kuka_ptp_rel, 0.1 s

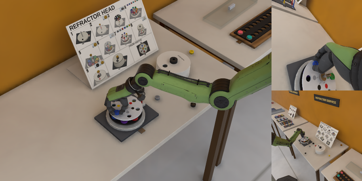R joints 37 -7 63 -63 -9, 680 -74 82, 1 1 -100, 98 19 1, 15, tips 15 31 124, 24 61 126, 6 62 125, -10 43 56. Torso joints 827. Base. Camera 255 951 1286, 23 -68 -70, -94 -33 1

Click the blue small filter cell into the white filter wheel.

PTP_REL {A1 0.26, A2 0.04, A3 -0.56, A4 0.33, A5 0.23}
GRIP(0.1)
